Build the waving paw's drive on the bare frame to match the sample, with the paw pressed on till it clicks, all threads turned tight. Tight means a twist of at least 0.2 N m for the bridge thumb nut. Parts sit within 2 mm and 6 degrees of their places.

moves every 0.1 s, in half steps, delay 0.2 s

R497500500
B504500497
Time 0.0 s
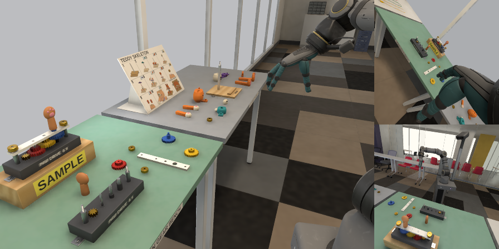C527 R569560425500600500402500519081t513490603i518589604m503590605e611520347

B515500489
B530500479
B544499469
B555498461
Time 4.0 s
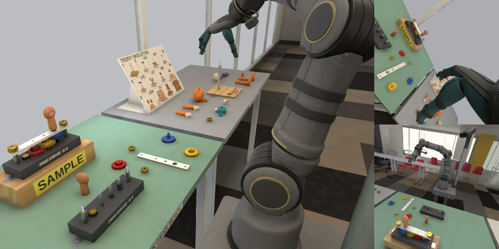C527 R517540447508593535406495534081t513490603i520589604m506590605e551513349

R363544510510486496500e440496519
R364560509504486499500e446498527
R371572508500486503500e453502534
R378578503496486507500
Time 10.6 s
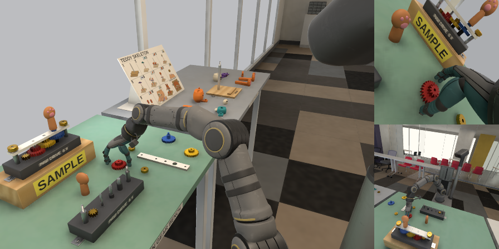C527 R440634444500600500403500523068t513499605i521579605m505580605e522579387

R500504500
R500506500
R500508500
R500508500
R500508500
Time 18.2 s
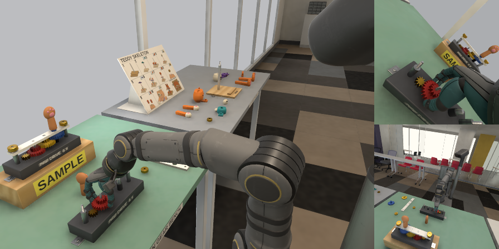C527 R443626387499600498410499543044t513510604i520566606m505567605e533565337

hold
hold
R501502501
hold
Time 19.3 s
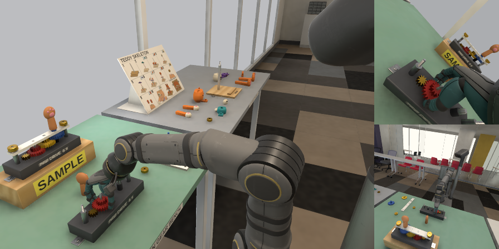C527 R443627387498600498410499543045t513509604i520567606m505567605e533565338

R500464503t500498500i500502500m500502500
R501444501t500493500i500508500m500507500
R501432501t500492500i500509500m500508500
R499432501t500495500i500507500
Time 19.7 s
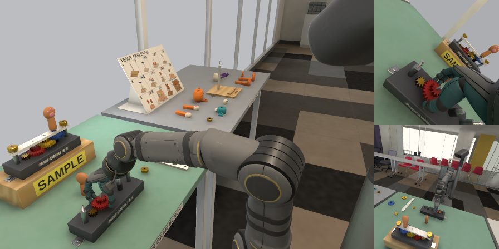C527 R443624387499600498410500543050t513507604i520569606m505569605e533565337

R499442501
R499462501
hold
hold
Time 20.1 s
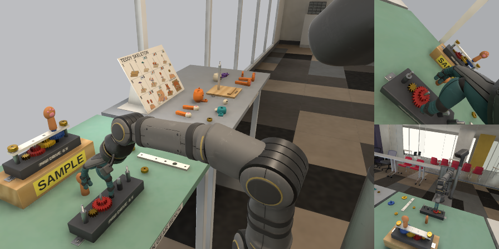C527 R443613387499600498410499543063t513501604i520577606m505577605e533565336

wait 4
R500500503
hold
hold
R514494517504502507500t500498500i500502499m500502500
R529486533511504514500
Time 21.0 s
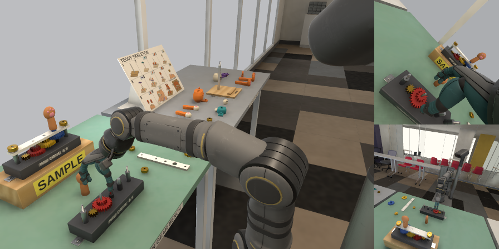C527 R443611387499600498410500543064t513501604i520578606m505577605e533565336

R550478555518506524500t500499500i500501500m500502500e525512448
R564474569523508530500e533514448
R575476583526510533500e539512457
R582480591528510532500e543508475
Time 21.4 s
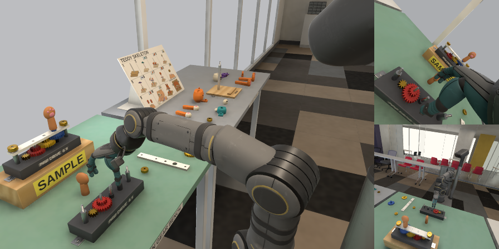C527 R448609393489599505411488544067t513499604i520579605m505579605e536566332

R586486598525512523500e533504494
R586494601521512513500
R584502602514512503500
R584512602511512497500
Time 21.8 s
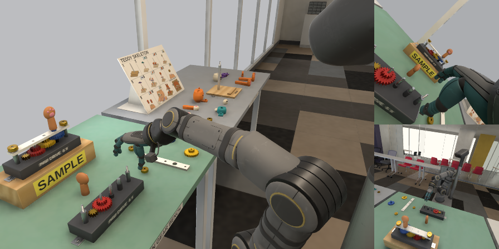C527 R463605411473594522418465546067t513499604i520579606m505579605e543568327

R584522602509514495500
R583528601509514492500
R582532602507514493500
R580532600507512493500
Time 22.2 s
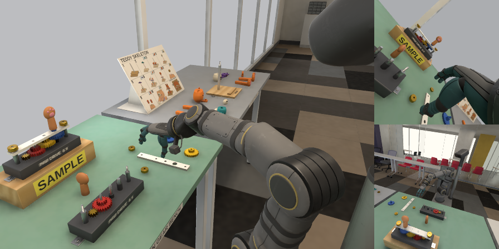C527 R477608428476592530421464550067t513499604i520579606m505579605e544566333

R580532600507512493500
R582532599506512492500
R582532599503514492500
R579532596497512491500
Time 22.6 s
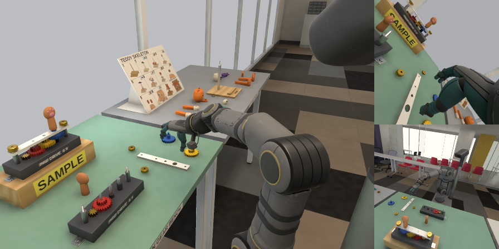C527 R491614445482592535424465554067t513499604i520579606m505579605e542564343

R566526583496510493500
R551520565496508493500
R529512539
hold
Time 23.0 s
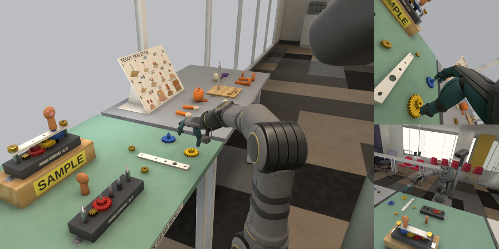C527 R504618460488593534426469559067t513499604i520579606m505579605e539564355

hold
hold
hold
hold
hold
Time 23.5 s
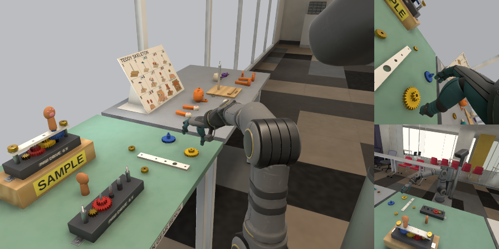C527 R505619462490594534426470560067t513499604i520579606m505579605e538564357

R499498499
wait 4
R496510504490500498500
R494522508480500494500
R491534511469500491500
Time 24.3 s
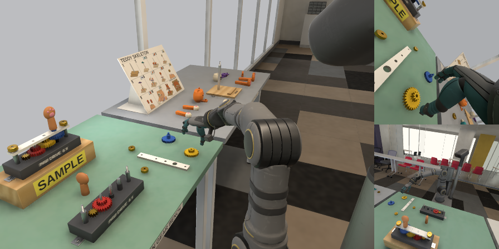C527 R505619462490594534426470560067t513499604i520579606m505579605e538564357

R491542514463500488500
R491548514461500488500
R491550514462502487500
R493552510472502491500
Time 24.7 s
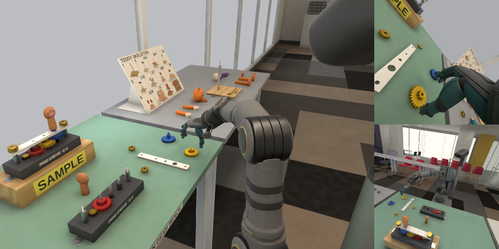C527 R504625463495598517425485564067t513499604i520579606m505579605e535566366

R494548506483500494500
R497536503492500497500e501508521
hold
hold
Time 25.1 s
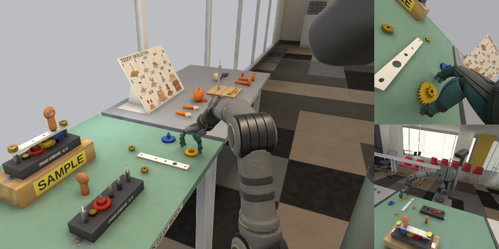C527 R503634464500600501425499566067t513499604i520579606m505579605e533569374

hold
hold
R500500500t500506500i500495500m500495500
R500502500i500496500
Rt500506500i500496500m500495500
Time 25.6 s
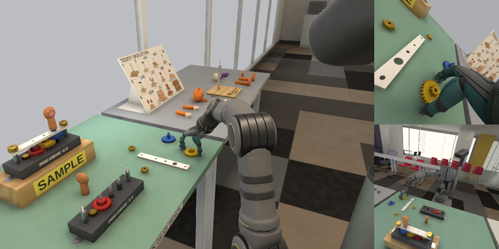C527 R503635464501600500425500566067t513499604i520579606m505579605e533569374

Rt500506500i500496500m500495500
Rt500505500i500496500m500495500
Rt500505500i500496500m500495500
Rt500500501i500496500m501500500
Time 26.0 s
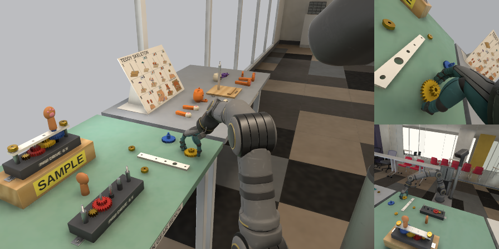C527 R503635464501600500425500566053t513507604i520573606m505572605e533569374

Ri500496500m500501500
Rt500504500i499500500m500498500
Rt501512499i499498500m500495500
Rt501518498i499494500m500492499
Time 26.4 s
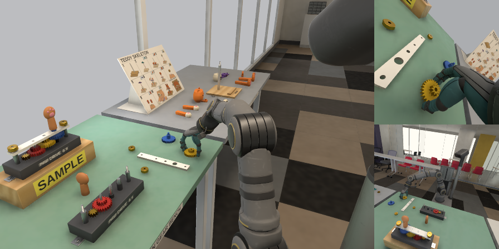C527 R503635464501600500425500566052t513506605i520570606m506572605e533569374

R499496499t501517498i500492500m500491499
R494476494503498503500t501517498i500491499m500490498
R488454484507498504500
R468442458518494507500
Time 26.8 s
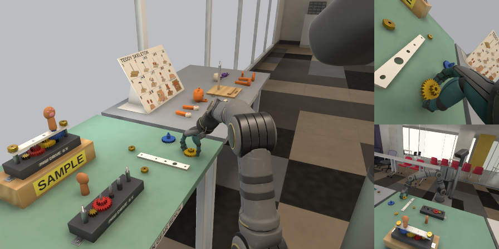C527 R503635464501600500425500566048t513510605i520570606m505570605e534569374

R448444431531492512500
R431450411538488516500
R425452402539486521500
R423452400534486520500
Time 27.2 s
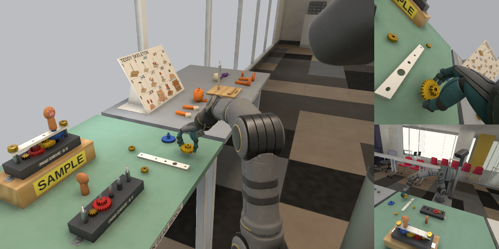C527 R497626457495599512423489562048t513509605i521570605m506570605e537565360

R421452398527484519500
R418450398515484516500
R418450398505484511500
R416450398497484508500
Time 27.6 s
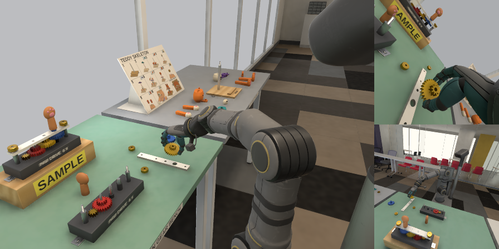C527 R484618440482594530420468552048t513509605i521570605m506570605e542564342

R414454399490484504500
R413462398483484497500
R411474399478482488500
R413490404474484478500e470498501
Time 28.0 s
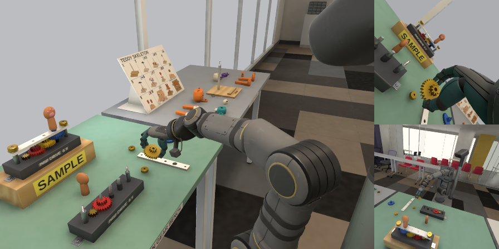C527 R470609423475593527418465544048t513509605i521570605m506570605e545566334

R415504409472486471500
R421514415471488467500
R428520422475488468500
R446530444482490476500
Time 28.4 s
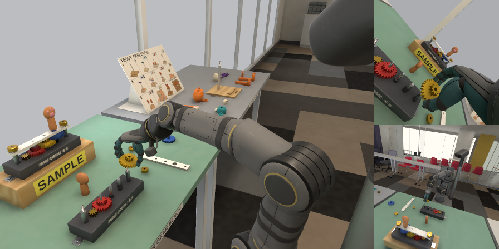C527 R455608406486598511410482541048t513509605i521570605m506570605e539565336

R465536464488494484500
R485528484
hold
hold
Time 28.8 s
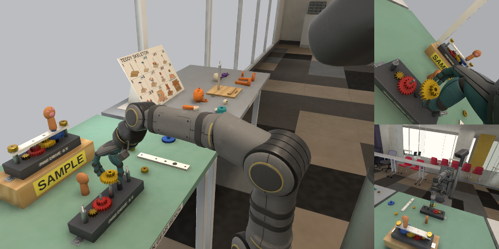C527 R447613396500600500407500537048t513509605i521570605m506570605e536564343

hold
R499500501
hold
R499504501501498499500
R500506503500494497500
R499508504500492494500
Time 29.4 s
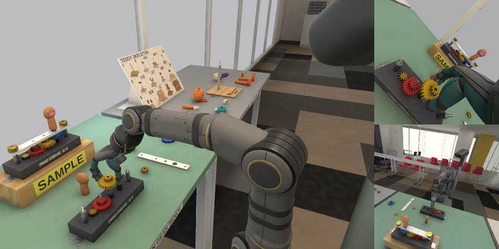C527 R447614395500600500407500537048t513509605i521570605m506570605e536564343

R499508504500492494500
R500510503
R500510503
R500512503
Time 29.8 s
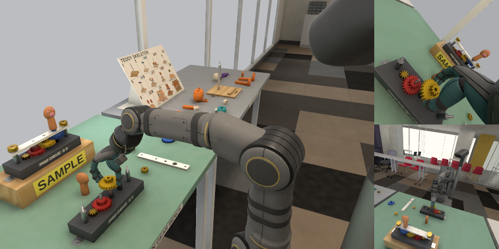C527 R446616395503600500406503533048t513509605i521570605m506570605e535564345

R499512501
R500514500t500517498m500492499
R499514501
R499514501
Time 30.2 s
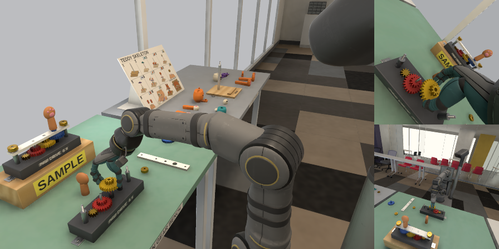C527 R447617395503600500405503532048t513509605i521569605m506569605e535564345

R499514501
R499514501
R499514501
R499512501
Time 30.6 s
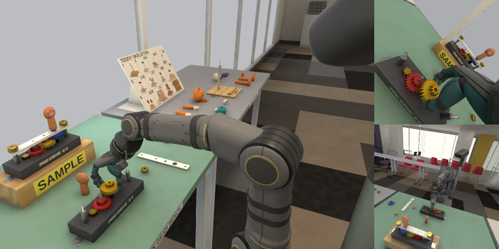C527 R447620395503600500405503532048t513509605i521569605m506569605e535564345

R499512501
R500512503
R500514503
R499514501
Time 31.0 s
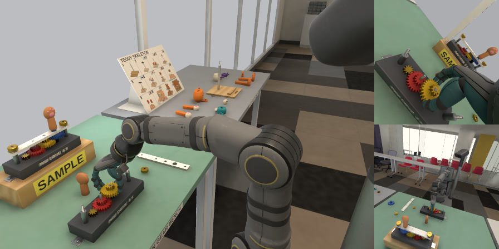C527 R447622395503600500405503532048t513509605i521569605m506569605e535564346

R499512501
R499508501
hold
hold
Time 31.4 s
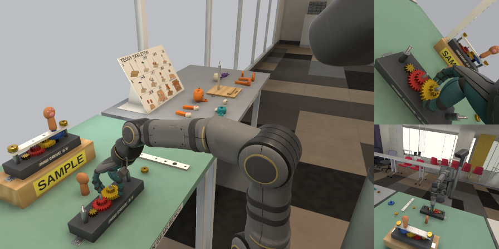C527 R447624395503600501405503532048t513509605i521569605m506569605e535564346

R499500501
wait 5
Rt500511499i499496500m500495499
R500498503t500502500i500499500m500499500
Rt500499500i500501500m500501500
R500494503t500499500i500502500m500502500
R500476500t500499500i500502500m500502500
R500452500t500498500i500503500m500503500
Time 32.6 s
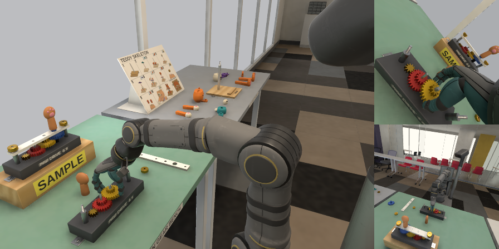C527 R447624396503600500405503532051t513507605i521570605m506570605e535564346

R500436500t500493500i500507500m500507500
R499434501t500493500i500507500m500507500
R499452501i499505500
hold
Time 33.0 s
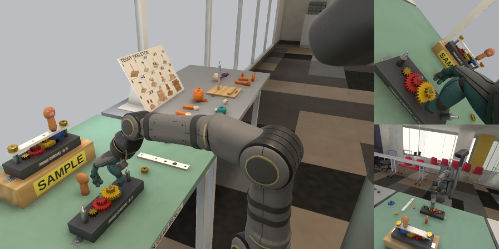C527 R447616395503600501405503533060t513503605i521576605m506575605e535564345

hold
hold
hold
hold
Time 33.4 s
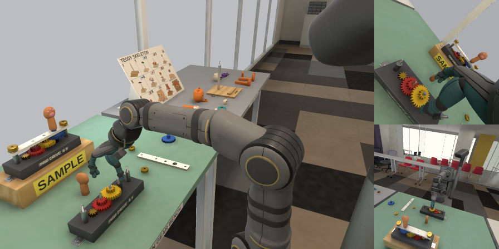C527 R447612395503600500405503532067t513499605i520579605m506579605e535564345

hold
R500500503
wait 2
R510494521504500507500t500499500i500501500m499501500
R518488541510502516500
R533480568519506526500
R538476586525508532500m500501500
R546476603528510534500
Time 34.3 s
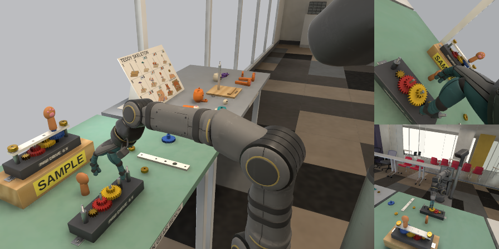C527 R448610400498600504406497533069t513498605i520579605m505579605e536564343

R547482613528510534500
R550492621525512529500
R551504625524512522500
R551516628520512512500
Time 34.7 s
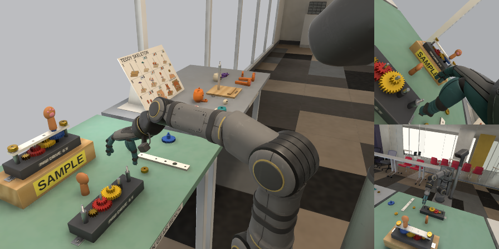C527 R455606417479596519410473535069t513498605i520580605m505580605e539564342

R550522627515512505500
R547524627511514500500
R547526627509514497500
R549526628509514497500
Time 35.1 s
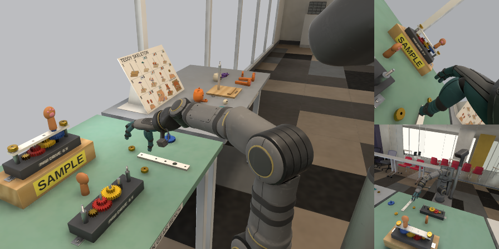C527 R464609439474591531415463538069t513498605i520580605m505580605e537564351

R550526627509512497500
R547526627507512499500
R549524628506514497500
R547524627501514496500e490534593
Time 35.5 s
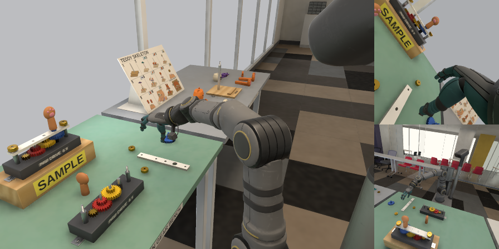C527 R472613461478590537418462543069t513498605i520580605m505580605e533566365

R546522622499512496500e490542593
R539520604496510496500
R530514583494508497500
R516508548
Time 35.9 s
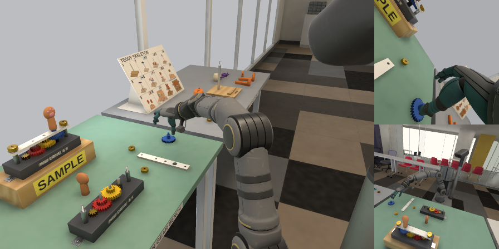C527 R481617482483591539420464549069t513498605i520580605m505580605e531573381

hold
R500500506
hold
hold
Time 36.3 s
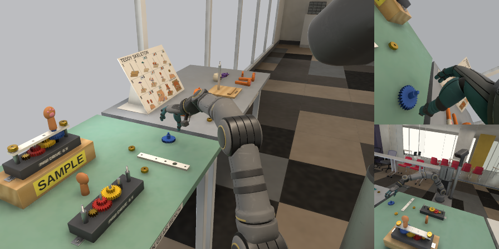C527 R484619491485592537421466552069t513498605i520580605m505580605e530576386

R497506500494502497500
R496514501486502494500
R491526503475504491500
R490532504469506488500
R487538504465508487500
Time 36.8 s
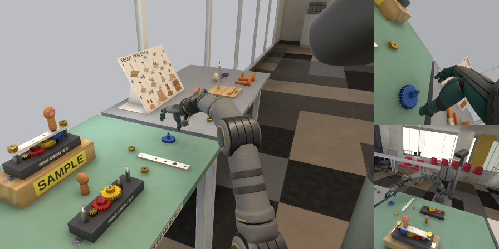C527 R483620491487593533421470554069t513498605i520580605m505580605e528578388

R487538504463508485500
R489540503465508487500
R490540501469506488500
R493542501478504491500
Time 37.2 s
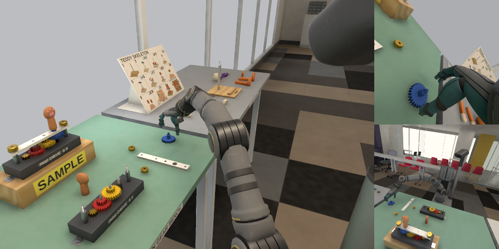C527 R481627491495599513422488561069t513498605i520580605m505580605e523586395

R496542501486502494500
R497530500
R500516500
hold
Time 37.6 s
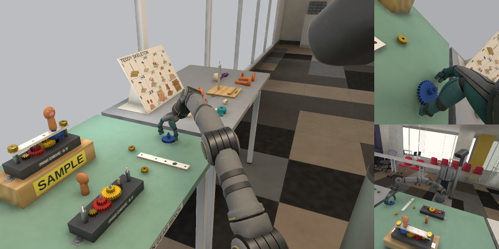C527 R481634491500600500423500564069t513498605i520580605m505580605e521592400

hold
hold
hold
R499498499
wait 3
Rt500502500i500497500m500497500
Rt500504500i500495500m500495500
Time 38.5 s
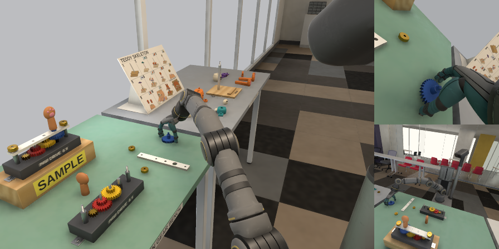C527 R481635490500600500423500564069t513498605i520580605m505580605e521592400

R500500500i500495500
Rt500504500i500495500m500495500
Rt500504500i500495500m500495500
Ri500495500m500495500
Rt500503500i500495500m500495500
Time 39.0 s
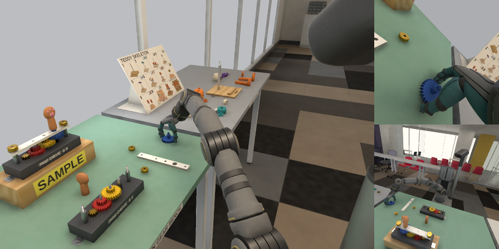C527 R481635490500600500423500564059t513503605i520573605m505574605e521592400

Rt500499500i501500500m500495500
Ri500499500m501500500
Rt500506500i500497500m500498500
Rt500514500i499494500m500496499
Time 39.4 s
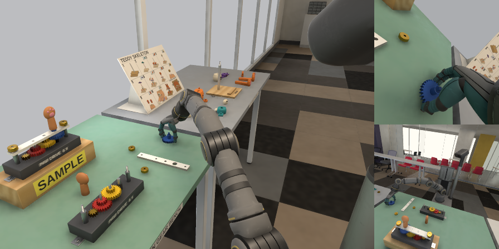C527 R481635490500600500423500564054t513503605i520570605m505570605e521592400

Rt501519499i499492500m500493499
R499496499t501516499m500492498
R497478491501500501500t501516498i499491499m500491498
R493456481507502504500
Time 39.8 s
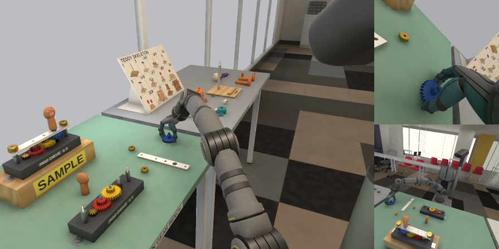C527 R481635490500600500423500564050t513506605i520569606m505570605e521592400

R487446457517504509500
R477450430524506513500
R471456406531508518500
R463456380536510523500
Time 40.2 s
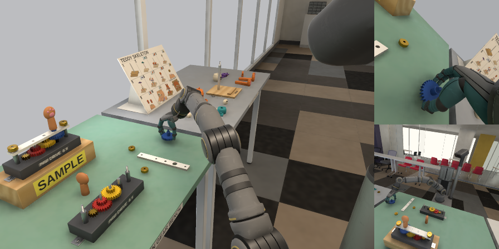C527 R479629487497600506424494565050t513506604i520568605m505569605e522582391

R459452362538512528500
R456452351531512529500
R456450351519512526500
R455450352504512518500
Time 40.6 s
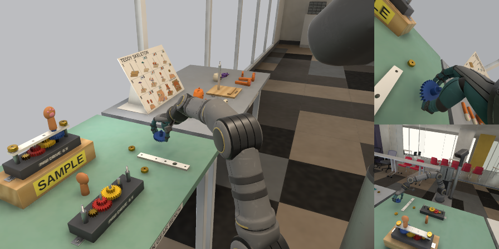C527 R472620467484595527431469566050t513506604i520568605m505569605e530566365

R450448353491510514500
R447448356480510505500
R447458359472512497500
R447478359462514481500e487506440
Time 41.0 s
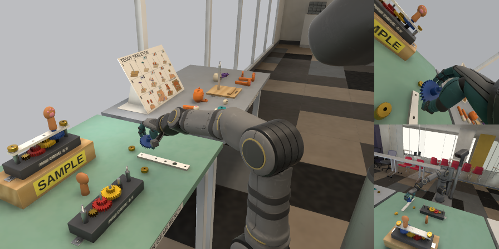C527 R464611442475591532439459568050t513506604i520568605m505569605e539564347

R447500362458516471500
R450516373458514465500
R457526392465512467500
R472534427475508474500
